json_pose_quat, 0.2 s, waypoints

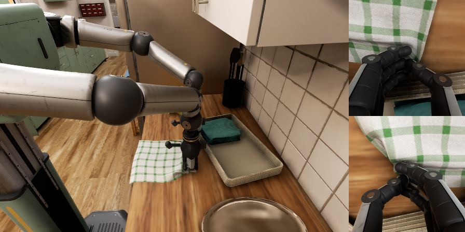R 580 -5 930, 0 1 -100, 1 100 1, 0, tips 0 -7 144, 23 -8 143, 0 8 149, -23 -8 142. L 605 150 927, -1 0 -100, 3 100 0, 0, tips 0 5 142, 23 -2 144, 0 -8 146, -23 -2 144. Base. Camera 524 -529 1524, 0 84 -55, 100 -3 -4
{"right": {"position": [0.580, -0.005, 0.930], "rotation": [0.001, -0.007, -1.000, -0.006], "gripper": 0.000, "thumb": [0.000, -0.007, 0.144], "index": [0.023, -0.008, 0.143], "middle": [0.000, 0.008, 0.149], "ring": [-0.023, -0.008, 0.142]}, "left": {"position": [0.605, 0.150, 0.927], "rotation": [0.004, -0.014, -1.000, 0.001], "gripper": 0.000, "thumb": [0.000, 0.005, 0.142], "index": [0.023, -0.002, 0.144], "middle": [0.000, -0.008, 0.146], "ring": [-0.023, -0.002, 0.144]}, "base": [0.000, 0.000, 0.000]}

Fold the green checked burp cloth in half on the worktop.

{"right": {"rotation": [0.002, -0.007, -1.000, -0.005], "thumb": [0.000, 0.004, 0.139], "index": [0.023, -0.007, 0.143], "middle": [0.000, -0.007, 0.143], "ring": [-0.023, -0.006, 0.143]}, "left": {"position": [0.606, 0.149, 0.929], "rotation": [0.005, -0.014, -1.000, 0.001], "thumb": [0.000, -0.002, 0.139], "index": [0.023, -0.002, 0.143], "middle": [0.000, -0.002, 0.144], "ring": [-0.023, -0.003, 0.144]}}
